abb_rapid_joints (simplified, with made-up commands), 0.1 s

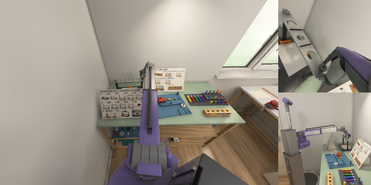R joints 53 95 225 22 -65 -38, 579 -588 1047, 0 0 -100, 94 -34 0, 12, tips 14 24 122, 15 68 123, 7 34 81, -8 30 75, -17 32 65. Torso joints 683. Base. Head -49 44. Camera 10 107 1668, 48 -54 -69, -75 -66 0
MoveAbsJ [53.4,95.3,224.6,21.7,-64.8,-37.6], v10, fine, tool0;
g_MoveTo 12.3;
Set_thumb [14.4,24.1,121.5];
Set_index [15.4,68.5,122.8];
Set_middle [6.8,34.4,80.6];
Set_ring [-7.9,30.2,74.7];
Set_little [-17.5,32.0,64.6];
Set_torso [682.7];
Set_base [0.0,0.0,0.0];
Set_head [-48.5,43.5];

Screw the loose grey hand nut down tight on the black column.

g_MoveTo 11.1;
Set_thumb [4.3,25.8,121.6];
Set_index [26.0,66.4,123.4];
Set_middle [6.8,34.4,80.1];
Set_ring [-7.9,30.3,74.5];
Set_little [-17.4,32.0,64.2];
Set_base [-0.2,-0.2,0.0];
